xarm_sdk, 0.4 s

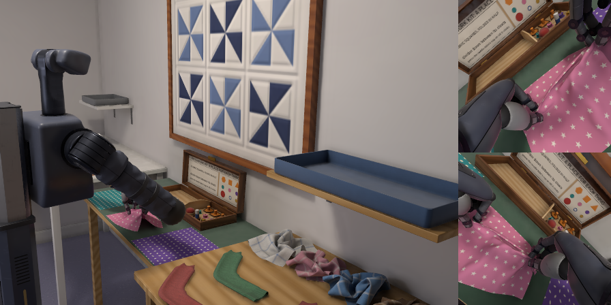R 390 40 72, -1 0 -100, 100 1 -1, 0, tips 19 53 123, 24 66 125, 5 55 125, -10 43 56, -22 42 51. L 426 198 16, -3 -10 -99, -94 34 0, 0, tips 16 -40 126, 18 -53 126, 6 -44 65, -10 -41 58, -21 -40 52. Base. Camera -485 -1408 705, 66 71 -23, 74 -68 1
right.set_servo_cartesian([389.8, 40.3, 72.5, -179.1, -0.1, 90.5])
right.set_gripper_position(0)
right.move_thumb(18.5, 52.8, 122.8)
right.move_index(23.8, 66.3, 124.7)
right.move_middle(5.0, 54.5, 125.2)
right.move_ring(-10.0, 43.0, 55.9)
right.move_little(-21.8, 42.0, 50.8)
left.set_servo_cartesian([425.8, 197.6, 15.5, -179.9, -5.9, -109.7])
left.set_gripper_position(0)
left.move_thumb(15.6, -39.5, 125.7)
left.move_index(17.8, -52.6, 126.1)
left.move_middle(6.3, -43.8, 64.5)
left.move_ring(-9.8, -40.6, 57.8)
left.move_little(-21.3, -39.9, 52.3)
base.move(0.0, 0.0, 0.0)

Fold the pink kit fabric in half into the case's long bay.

right.set_servo_cartesian([390.4, 40.2, 74.4, -179.2, -0.7, 90.5])
right.move_thumb(17.5, 65.2, 117.2)
right.move_index(22.9, 60.7, 123.2)
right.move_middle(5.4, 45.7, 120.8)
right.move_ring(-10.2, 43.3, 55.7)
right.move_little(-21.3, 41.6, 51.3)
left.set_servo_cartesian([426.8, 197.1, 17.9, -179.9, -6.0, -109.7])
left.set_gripper_position(5)
left.move_thumb(16.8, -58.9, 118.5)
left.move_index(19.6, -33.9, 118.3)
left.move_middle(6.3, -44.8, 63.0)
left.move_ring(-10.2, -42.6, 55.8)
left.move_little(-21.5, -41.3, 50.8)
